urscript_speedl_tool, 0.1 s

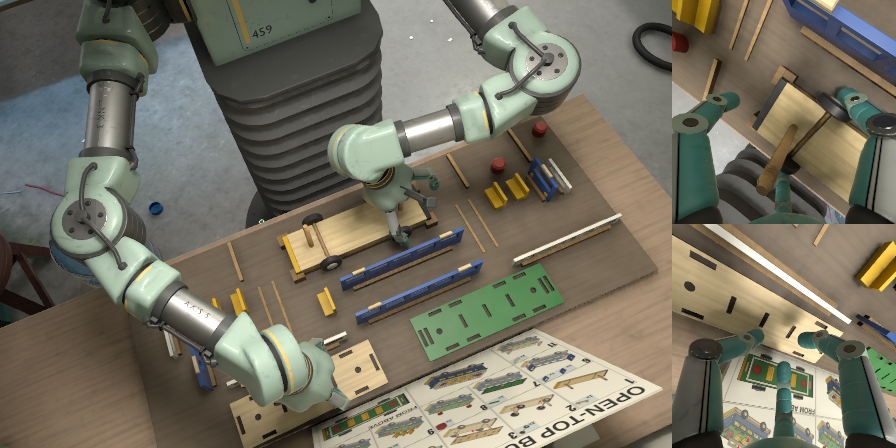R -102 839 132, 13 99 6, 90 -15 40, 42, tips 0 -34 146, 23 13 145, -23 13 145. L 51 860 463, 32 94 13, -8 16 -98, 120, tips 0 73 146, 54 -31 147, -58 -36 146. Base. Camera 914, -8 89 44, 100 9 0

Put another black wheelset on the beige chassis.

speedl(in_tool([0.000, 0.000, 0.000, 0.00, 0.00, 0.00]), a=5) # right
rq_move(197) # right
set_thumb([0.000, 0.042, -0.015]) # right
set_index([-0.052, -0.027, -0.022]) # right
set_middle([0.053, -0.031, -0.017]) # right
speedl(in_tool([0.000, 0.000, 0.000, 0.00, 0.00, 0.00]), a=5) # left
rq_move(68) # left
set_thumb([0.000, -0.019, 0.006]) # left
set_index([-0.026, 0.011, -0.004]) # left
set_middle([0.018, 0.021, 0.000]) # left
set_base([0.000, 0.000, 0.00])
